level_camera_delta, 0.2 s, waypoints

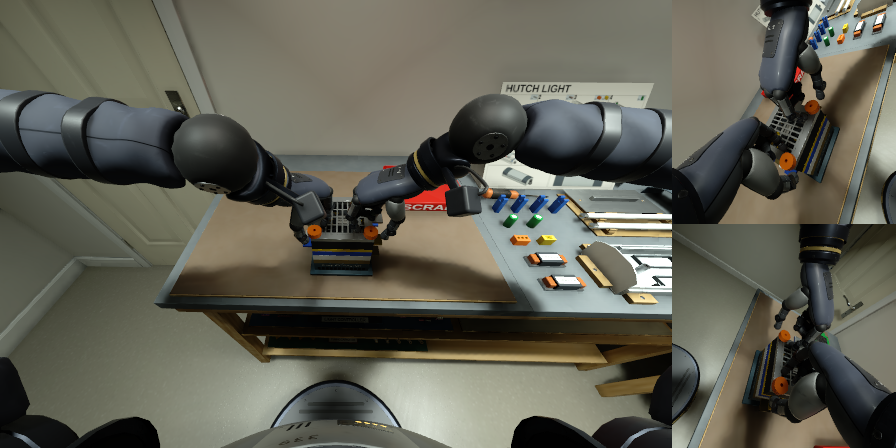R 64 312 266, 0 100 1, -96 0 29, 22, tips 15 21 124, 15 72 125, 6 43 74, -10 41 66, -21 39 60. L -39 312 268, -1 100 0, -61 0 -79, 22, tips 15 -21 124, 15 -72 125, 6 -44 74, -10 -40 66, -22 -39 59. Base. Head 0 48. Camera 466, 0 74 67, 100 0 0

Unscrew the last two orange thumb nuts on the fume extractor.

R500500500500540500499t500500500i500500500m500500500r500500500l500500500 L500500501500540500499t500500500i500501500m500500500r500500500l500500500 B500500500 E500500
